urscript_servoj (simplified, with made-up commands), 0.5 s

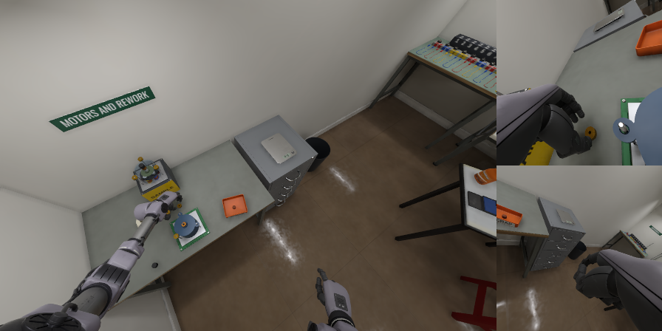R joints -44 -8 134 -2 -53 -7, 231 -251 246, 0 -1 -100, 100 0 0, 0, tips 32 78 94, 26 110 121, 5 41 64, -11 37 59, -27 36 54. L joints -3 27 61 49 -27 -28, 387 496 56, 0 0 -100, -100 0 0, 34, tips 15 -23 125, 23 -71 125, 5 -71 125, -11 -40 66, -27 -38 59. Torso joints 702. Base. Camera 223 21 1019, 47 15 -87, 31 -95 0
right: servoj([-0.7654, -0.1311, 2.3341, -0.0298, -0.9250, -0.1170])
right: rq_move(255)
right: set_thumb([0.032, 0.078, 0.094])
right: set_index([0.026, 0.110, 0.121])
right: set_middle([0.005, 0.041, 0.064])
right: set_ring([-0.011, 0.037, 0.059])
right: set_little([-0.027, 0.036, 0.054])
left: servoj([-0.0448, 0.4667, 1.0727, 0.8546, -0.4793, -0.4874])
left: rq_move(166)
left: set_thumb([0.015, -0.023, 0.125])
left: set_index([0.023, -0.071, 0.125])
left: set_middle([0.005, -0.071, 0.125])
left: set_ring([-0.011, -0.040, 0.066])
left: set_little([-0.027, -0.038, 0.059])
set_torso([0.702])
set_base([0.000, 0.000, 0.0000])

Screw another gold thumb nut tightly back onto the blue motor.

right: set_index([0.027, 0.110, 0.121])
right: set_middle([0.005, 0.040, 0.064])
right: set_ring([-0.011, 0.038, 0.058])
left: servoj([0.0891, 0.4393, 0.8162, 1.0657, -0.4261, -0.7848])
left: set_index([0.023, -0.072, 0.125])
left: set_middle([0.005, -0.072, 0.126])
left: set_ring([-0.012, -0.040, 0.066])
